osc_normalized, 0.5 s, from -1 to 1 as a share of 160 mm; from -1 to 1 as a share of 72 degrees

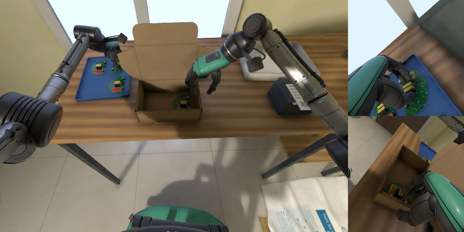R 514 -41 877, -1 0 -100, -5 100 0, 33, tips 15 23 125, 21 71 125, 4 71 125, -12 72 122, -27 74 109. L 727 331 803, 3 0 -100, -99 -10 -3, 25, tips 15 -26 125, 24 -65 125, 6 -66 125, -10 -40 66, -21 -39 59. Base. Head 6 47. Camera 140 8 1264, 56 7 -82, 10 -99 -1

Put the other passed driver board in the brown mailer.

[0.000, 0.000, 0.000, 0.000, 0.000, 0.000, 0.29, 0.000, 0.000, 0.000, 0.000, 0.000, 0.000, 0.000, 0.000, 0.000, 0.000, 0.000, 0.000, 0.000, 0.000, 0.000, -0.001, 0.003, 0.213, 0.000, 0.000, 0.000, 0.87, 0.008, -0.125, -0.033, -0.007, 0.034, -0.017, -0.006, 0.070, -0.019, 0.000, 0.000, -0.030, 0.005, 0.000, -0.019, 0.000, 0.000, 0.000, 0.000, 0.000]
